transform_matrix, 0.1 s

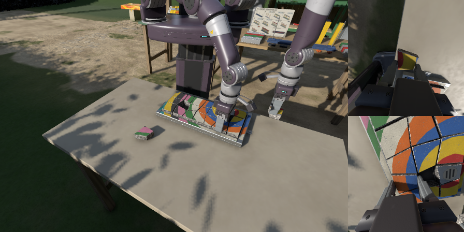R 406 191 843, 0 -1 -100, -94 35 -1, 60. L 300 398 880, 0 0 -100, 97 -24 0, 48. Base. Camera 953 118 1322, -74 -18 -64, -23 97 -1
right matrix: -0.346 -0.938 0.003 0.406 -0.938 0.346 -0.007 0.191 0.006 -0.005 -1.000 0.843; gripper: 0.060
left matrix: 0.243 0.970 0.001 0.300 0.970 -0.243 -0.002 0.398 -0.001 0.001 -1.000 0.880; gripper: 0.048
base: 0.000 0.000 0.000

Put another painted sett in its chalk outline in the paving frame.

right matrix: -0.346 -0.938 0.003 0.405 -0.938 0.346 -0.008 0.191 0.006 -0.005 -1.000 0.843; gripper: 0.070
left matrix: 0.243 0.970 0.001 0.300 0.970 -0.243 -0.001 0.398 0.000 0.002 -1.000 0.881; gripper: 0.035
